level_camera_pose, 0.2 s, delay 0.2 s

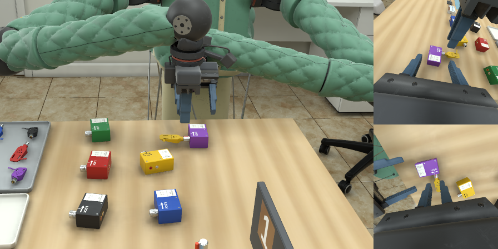R 15 458 916, 0 100 4, 8 4 -100, 21. L 42 478 988, 6 50 -87, -100 0 -8, 66. Camera 1337, 2 47 88, 100 -4 0
R504615479500600504508504400021 L511619497506550413400500492066

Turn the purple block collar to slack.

R504620480501600493507493401021 L511624495
